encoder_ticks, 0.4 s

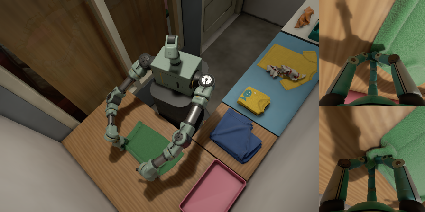R joints 60 28 -61 75 101 -118 -23, 576 -209 807, 0 0 -100, -21 98 0, 16, tips 0 -17 146, 13 9 144, -13 7 144. L joints 82 7 -107 38 -106 86 -129, 651 116 806, 0 0 -100, -72 -70 0, 1, tips 0 7 145, 2 -4 145, -14 -3 146. Torso joints 360. Base. Camera 674 439 2204, -32 -35 -88, -50 85 -16
2734,2364,1359,2906,3195,703,1784,16,0,-17,146,13,9,144,-13,7,144,2979,2122,832,2479,842,3024,575,1,0,7,145,2,-4,145,-14,-3,146,360,0,0,2048

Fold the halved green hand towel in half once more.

2736,2369,1358,2913,3200,699,1789,58,0,-37,147,32,18,147,-31,18,147,2980,2123,832,2482,842,3024,577,31,0,-18,128,-26,16,116,20,12,120,360,0,0,2048
